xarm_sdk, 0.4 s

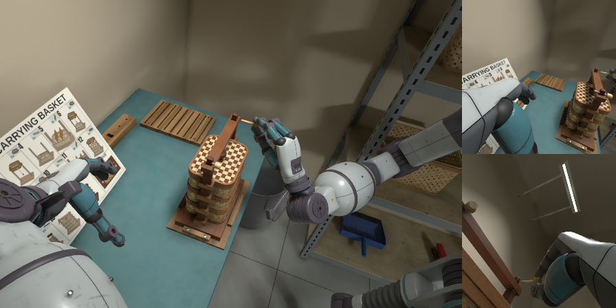R 528 -212 275, 80 -59 7, -3 8 100, 1, tips 22 42 153, 24 73 155, 9 55 83. L 742 134 256, -47 -35 -81, -61 80 0, 119, tips 21 26 145, 30 -142 146, 5 -143 148. Base. Camera 487 456 795, 10 -71 -69, -95 -28 15
right.set_servo_cartesian([527.7, -211.6, 274.6, 85.8, 2.3, 53.3])
right.set_gripper_position(10)
right.move_thumb(21.7, 42.3, 152.8)
right.move_index(23.9, 73.2, 155.1)
right.move_middle(8.9, 54.9, 83.5)
left.set_servo_cartesian([742.4, 133.6, 255.7, 179.9, -35.8, -142.6])
left.set_gripper_position(850)
left.move_thumb(21.4, 25.9, 144.9)
left.move_index(29.9, -141.7, 146.3)
left.move_middle(5.5, -142.6, 147.5)
base.move(0.0, 0.0, 0.0)

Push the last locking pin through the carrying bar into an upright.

right.set_servo_cartesian([534.5, -212.7, 273.2, 84.4, 1.8, 53.3])
right.set_gripper_position(0)
right.move_thumb(22.8, 46.8, 151.7)
right.move_index(24.1, 68.8, 153.9)
right.move_middle(8.9, 54.9, 83.7)
left.set_servo_cartesian([742.2, 133.7, 255.5, 179.9, -35.9, -142.6])
left.move_thumb(22.0, 25.6, 145.0)
left.move_index(29.9, -141.9, 146.0)
left.move_middle(6.0, -141.8, 147.7)
base.move(-0.2, 0.0, 0.0)
